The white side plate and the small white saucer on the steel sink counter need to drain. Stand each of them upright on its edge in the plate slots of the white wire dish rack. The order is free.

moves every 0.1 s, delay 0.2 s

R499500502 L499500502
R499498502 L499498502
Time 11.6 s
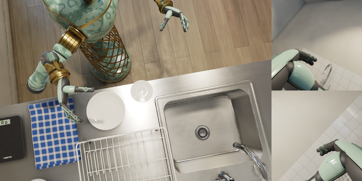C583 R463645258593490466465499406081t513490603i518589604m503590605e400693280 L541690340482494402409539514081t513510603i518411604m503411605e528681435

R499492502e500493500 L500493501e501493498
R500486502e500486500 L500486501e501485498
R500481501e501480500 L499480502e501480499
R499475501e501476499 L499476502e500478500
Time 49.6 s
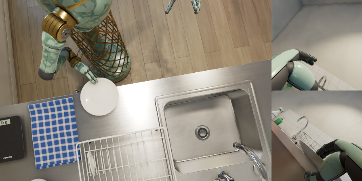C583 R446750297554561441542421456035t513520604i517566605m503567605e404704296 L541654341482494402409539515081t513510603i518411604m503411605e528645435

R499498501499499499500
Ri500501500
hold
R500500499t501500500i500499500
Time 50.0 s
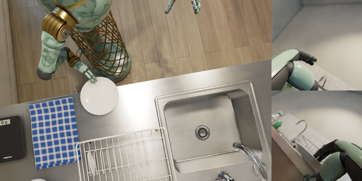C583 R446749297556559441541419458040t512513604i517565605m503566605e403703296 L541654341482494402409539515081t513510603i518411604m503411605e528645435

R500500497499500499500t501506500i500496500m500498500
R500500494498499497500t500503500m500497500
R501501491497498497500t500504500m500499500e496498501
R501501487497498497500t500509499i500494499m500496500e494496501
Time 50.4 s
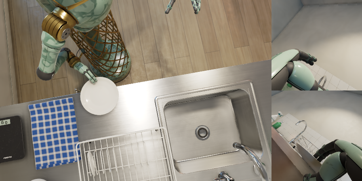C583 R447749296558557441540418460035t513516604i517563605m503564605e404703295 L541654341482494402409539515081t513510603i518411604m503411605e528645435

R500501485497499497500t500504500i500496500m500495500e495496500
R500501485497499497500t500503500i500495500m500495500e497498500
R501501487497499497500t500502500m500495500e498499500
R501501489497499497500t500501500m500499500e499500501
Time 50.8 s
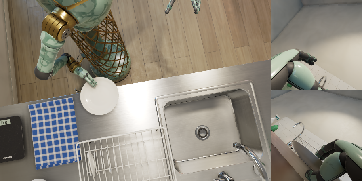C583 R447749289561551440537414464025t513521604i517558605m504560605e401702296 L541654341482494402409539515081t513510603i518411604m503411605e528645435

R500501493497499497500t500508498i500495498m500498499
R500500497498499497500t500503500i500495500m500495500
R501500499
R501499500499500500500t500500501
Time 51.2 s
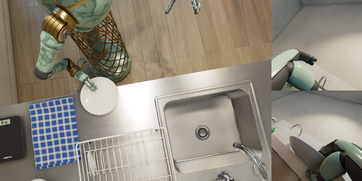C583 R448749286565546439533411468016t513526603i517553604m504556605e402702296 L541654340482494402409539515081t513510603i518411604m503411605e528645435

R500499500t500502501i500496500m500495500
R500499500i500496500m500495500
R500500500t500504500
Rt500502500m500499500
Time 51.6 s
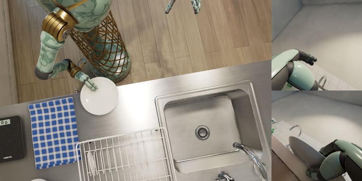C583 R449749285565545439533411469010t513527605i517549605m504550605e402702296 L541654341482494402409539515081t513510603i518411604m503411605e528645435

Rt500508498i500495499m500498499
Rt501513495i500491497m500496498
Rt502520492i499487495m500494497
hold
R499499501i499488495m500495498
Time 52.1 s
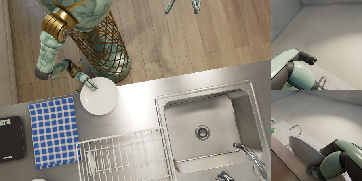C583 R449749285565545439533411469003t513531604i517545605m503547604e402702296 L541654340482494402409539515081t513510603i518411604m503411605e528645435

R499494501
R499488501
R499481500
R500474500
R500469498
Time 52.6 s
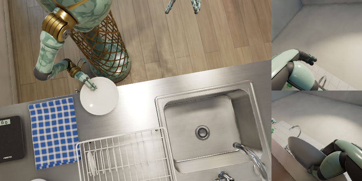C583 R449745285565546439534411469002t513531604i517545605m503546604e400699293 L541654340482494402409539515081t513510603i518411604m503411605e528645435

R500467496
R501469494
R502473492
R501484495
